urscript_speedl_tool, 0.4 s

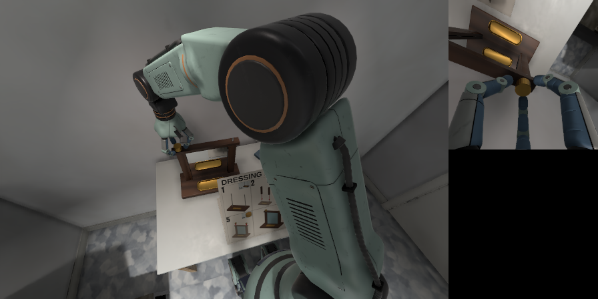R -170 486 383, 0 100 0, -99 0 -14, 40, tips 0 -28 147, 24 14 146, -24 14 146. Base. Camera 758, 0 80 60, 100 0 0

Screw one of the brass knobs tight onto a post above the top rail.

speedl(in_tool([0.000, 0.000, 0.000, 0.01, 0.00, -2.08]), a=5)
rq_move(182)
set_thumb([0.000, 0.000, 0.000])
set_index([0.000, 0.000, 0.000])
set_middle([0.000, 0.000, 0.000])
set_base([0.000, 0.000, 0.000])
